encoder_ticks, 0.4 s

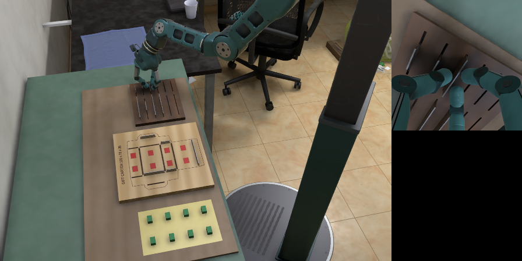R joints 7 27 62 31 -64 126, 578 -11 44, -1 0 -100, -77 -64 1, 15, tips 0 -16 153, 14 8 153, -14 8 153. Torso joints 766. Base. Camera -134 980 1016, 33 -62 -71, -89 -46 0
2128,2356,2757,2404,1325,3479,15,0,-16,153,14,8,153,-14,8,153,766,0,0,2048

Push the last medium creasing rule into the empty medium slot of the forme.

2129,2356,2751,2406,1331,3473,7,0,-11,153,10,5,153,-10,5,153,766,0,0,2048
